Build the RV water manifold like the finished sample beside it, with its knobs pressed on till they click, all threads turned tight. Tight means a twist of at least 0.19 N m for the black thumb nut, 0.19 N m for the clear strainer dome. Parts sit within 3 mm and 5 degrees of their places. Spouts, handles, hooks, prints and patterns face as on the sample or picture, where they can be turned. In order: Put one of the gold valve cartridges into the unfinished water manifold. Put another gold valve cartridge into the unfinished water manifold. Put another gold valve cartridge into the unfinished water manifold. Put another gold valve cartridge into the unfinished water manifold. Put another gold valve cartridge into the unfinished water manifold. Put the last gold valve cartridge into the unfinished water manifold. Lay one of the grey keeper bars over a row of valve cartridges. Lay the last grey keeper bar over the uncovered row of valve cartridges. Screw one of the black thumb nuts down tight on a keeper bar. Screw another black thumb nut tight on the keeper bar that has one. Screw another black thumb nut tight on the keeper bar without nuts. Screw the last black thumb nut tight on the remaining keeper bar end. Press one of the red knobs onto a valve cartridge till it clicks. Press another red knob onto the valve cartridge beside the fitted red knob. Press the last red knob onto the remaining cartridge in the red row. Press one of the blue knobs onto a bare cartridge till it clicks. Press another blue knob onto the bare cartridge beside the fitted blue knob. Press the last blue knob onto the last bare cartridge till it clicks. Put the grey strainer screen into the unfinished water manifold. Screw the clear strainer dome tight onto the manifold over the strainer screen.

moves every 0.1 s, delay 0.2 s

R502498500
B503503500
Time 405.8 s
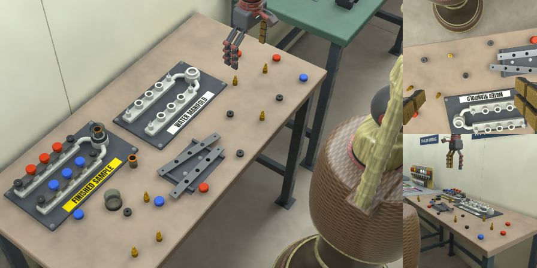C550 R530776554500600500433500426132e616668506

B511510500
B521520500
B529528500
B533532500
B533532500
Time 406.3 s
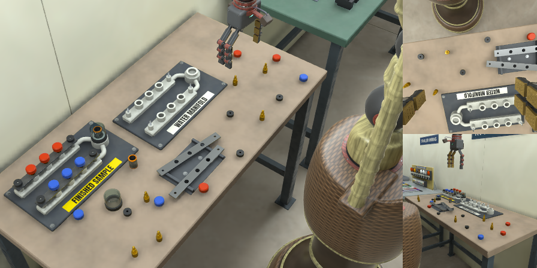C550 R523776554499600500433500426132e610668506

B529527500
B520519500
B510509500
hold
hold
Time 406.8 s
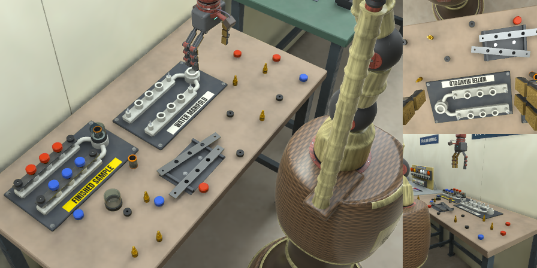C550 R501777553501600500433501426132e590668505

hold
R496501500
hold
hold
hold
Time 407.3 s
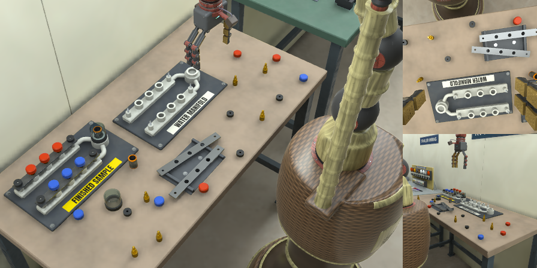C550 R502776553500600500433500426132e588668506

hold
hold
hold
R505497501500499500500
R510497502500498500460
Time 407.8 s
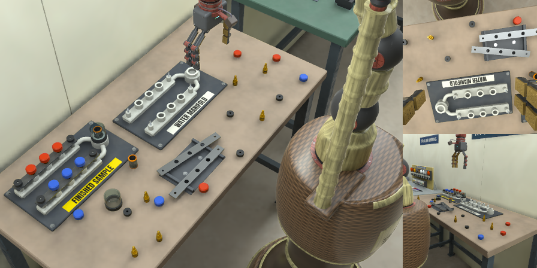C550 R502776553500600500433500426132e589668506

R518505504500496500460
R524517505500494500460
R529530507500492500500
R532538508500492500460
R534542508500492500460
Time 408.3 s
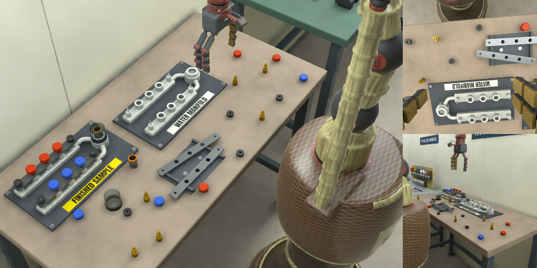C550 R510781555500600500438500421125e591668505

R534543508500491500460
R534544508501491500460
R533544508501492500460
R532545507501492500460
R531545507500492500460
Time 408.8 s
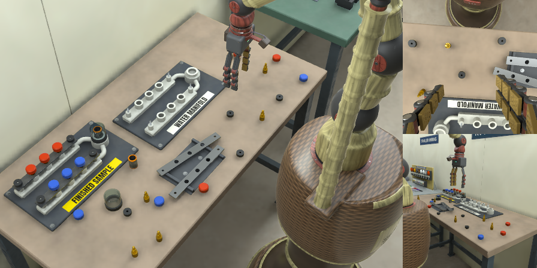C550 R527804559500600500451500413080e591670507

R531545507500492500464
R530544508501492500500
R528541506501493500500
R523535505501494500500
R516526504501496500500
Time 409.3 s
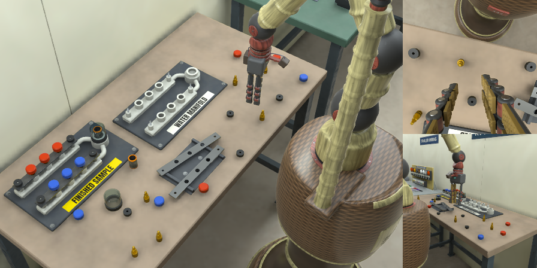C550 R543829563500600499465499406034e585674516

R510517502501497500500
R505508501
hold
hold
hold
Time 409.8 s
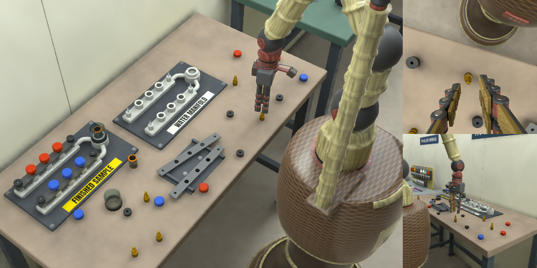C550 R549840564499600500470500405030e581679525

hold
hold
R501497500
hold
hold
hold
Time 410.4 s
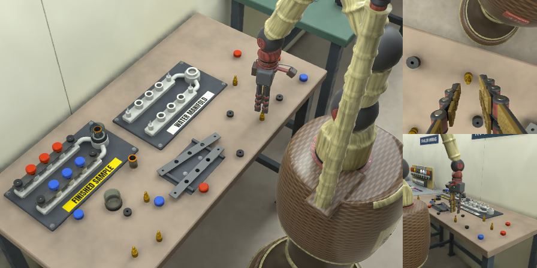C550 R548839564500600500470500405030e581679524

hold
R503505501
R504511502
R503517501
R501518501500500500470
R502517500
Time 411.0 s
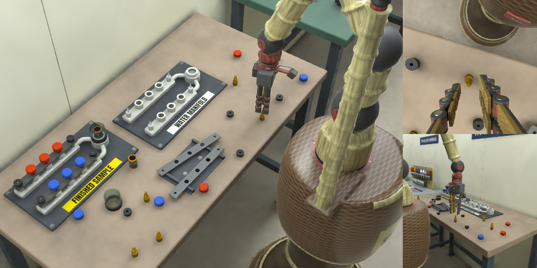C550 R549842565500600500470500405030e580680527

R501512500
R501506499
hold
hold
hold
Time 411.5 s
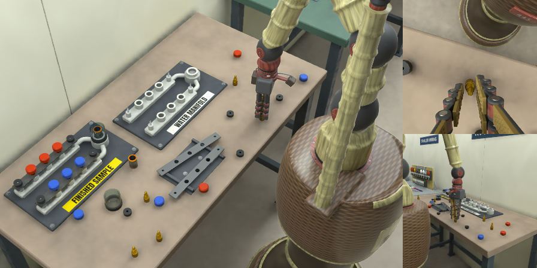C550 R549850565500600500470500405017e575684533

R501498500
hold
hold
R501491500
R498483500
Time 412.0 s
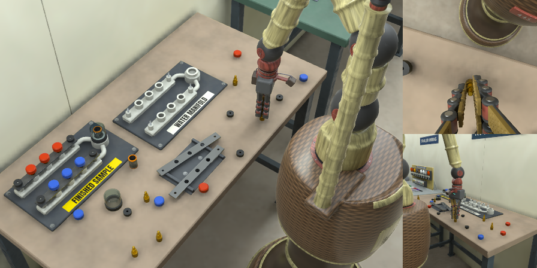C550 R549850565500600500470500405010e575684532

R487478500
R474479501
R459480503
R450483503
R446486503
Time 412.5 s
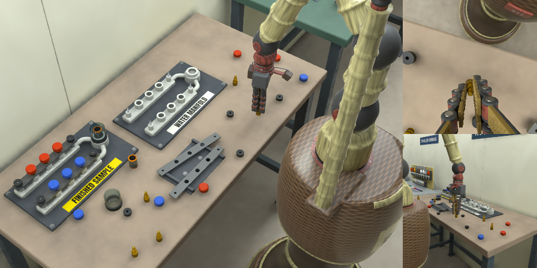C550 R544842565500600500470500405010e576681527

R445488503
R445490503500499501500
R445491503
R444493503
R444494503
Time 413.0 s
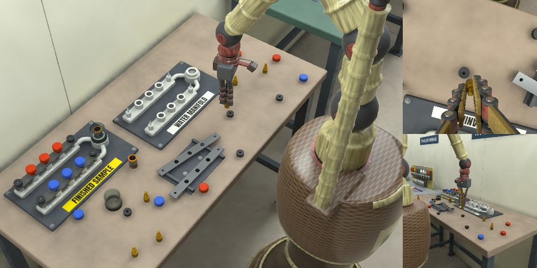C550 R515836567501600500471500404010e565683527

R444495504
R446496504
R451498503
R458499502500499501500
R470501502
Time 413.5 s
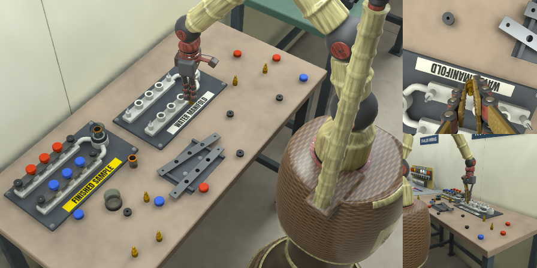C550 R485833569501600500471500404010e549690530

R482502502
R493501501
hold
hold
hold
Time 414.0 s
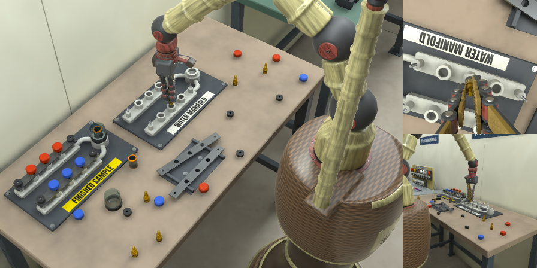C550 R470835570501600500472500404010e540696532

R502504500
R502509500500500501500
R503513500
R502512500
R502513500
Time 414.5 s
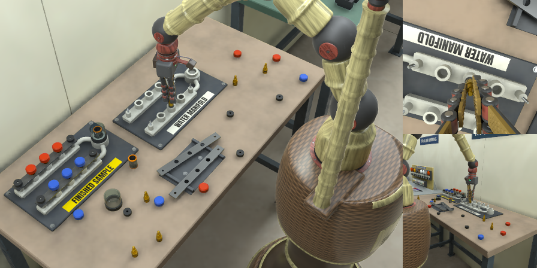C550 R470837570500600500472500404010e539697532

R503516500
R503519499
R503519499
hold
R504512499
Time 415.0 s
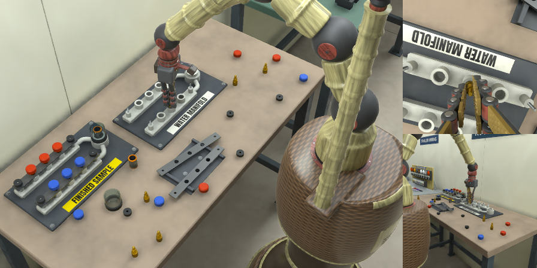C550 R470843570499600500472500404010e537699534

hold
hold
R504507499
R504502499500500499516
R504500499
hold
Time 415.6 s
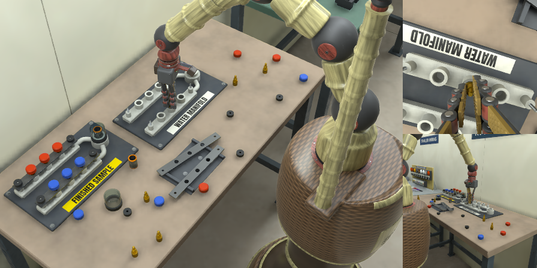C550 R470843570499600500472500404010e537700534

hold
hold
hold
hold
hold
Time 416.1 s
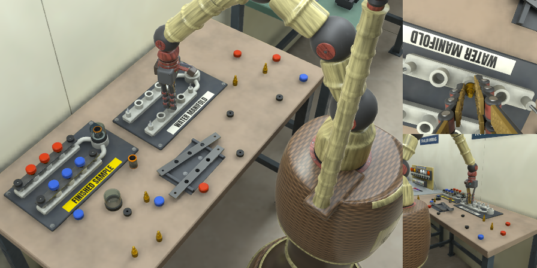C550 R471843570500600500472500404019e537699533

hold
hold
R502491500
R502482500
R502473501
